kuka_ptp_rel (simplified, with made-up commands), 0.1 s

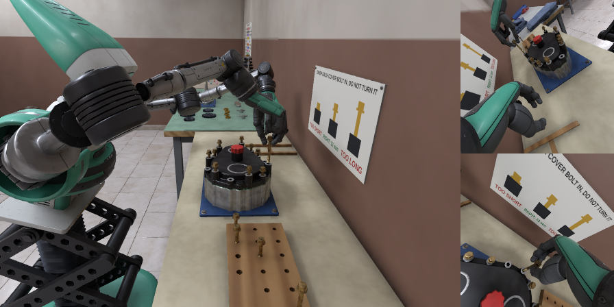R joints 141 31 -102 94 83 -75 65, 618 -61 180, 5 -1 -100, 100 0 5, 7, tips 15 36 125, 24 57 125, 7 58 126, -10 40 66, -22 39 59. L joints 104 32 -54 49 100 -103 -68, 647 226 118, -1 2 -100, 0 100 2, 30, tips 15 -24 124, 24 -69 125, 6 -69 125, -10 -40 66, -21 -39 60. Torso joints 115. Base. Camera 485 -762 429, 4 92 -38, 100 -4 1

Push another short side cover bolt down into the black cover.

R: PTP_REL {A1 -0.21, A2 0.06, A3 -0.11, A4 0.22, A5 -0.27, A6 0.18, A7 0.23}
L: GRIP(29.9)
